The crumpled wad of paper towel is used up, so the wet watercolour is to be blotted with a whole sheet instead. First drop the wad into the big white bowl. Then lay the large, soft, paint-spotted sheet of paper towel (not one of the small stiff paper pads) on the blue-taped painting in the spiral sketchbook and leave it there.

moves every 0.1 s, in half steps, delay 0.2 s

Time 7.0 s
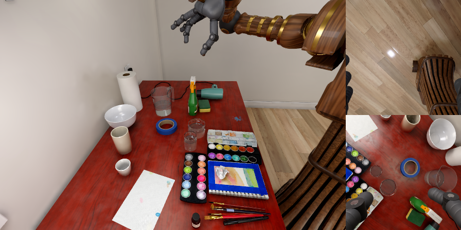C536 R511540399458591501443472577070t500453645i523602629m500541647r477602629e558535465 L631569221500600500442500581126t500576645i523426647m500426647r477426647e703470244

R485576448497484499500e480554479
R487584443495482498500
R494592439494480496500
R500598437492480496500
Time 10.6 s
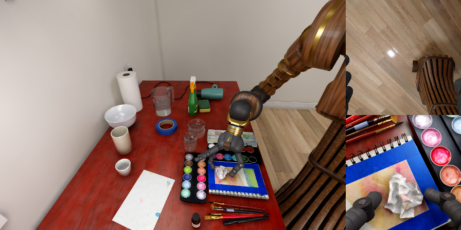C536 R535640351472587459412494547052t500464645i523599632m500534646r477599632e601614441 L631569221500600500442500581126t500576645i523426647m500426647r477426647e703469244

Rt500505500m500496500
Rt500505500m500496500
Rt500505500m500496500
Rt500505500m500496500
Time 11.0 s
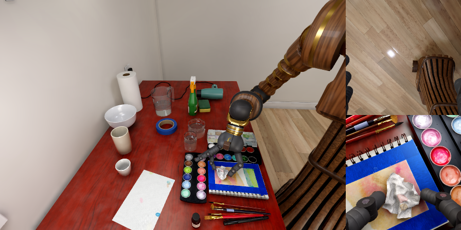C536 R535640351472586459412494547042t500469645i523599633m500529646r477599633e601614441 L631569221500600500442500581126t500576645i523426647m500426647r477426647e703469244

Rt500505500m500496500
Rt500505500m500496500
Rt500505500m500496500
Rt500505500m500496500
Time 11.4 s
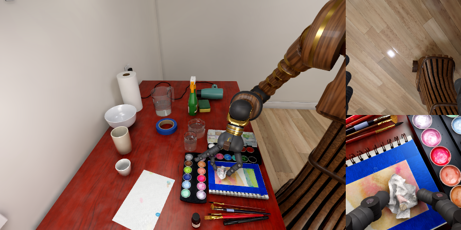C536 R535640351472586459412494547032t500474645i523599633m500524646r477599633e601614441 L631569221500600500442500581126t500576645i523426647m500426647r477426647e703469244

Rt500505500m500496500
Rt500505500m500496500
Rt500505500m500496500
Rt500505500m500496500
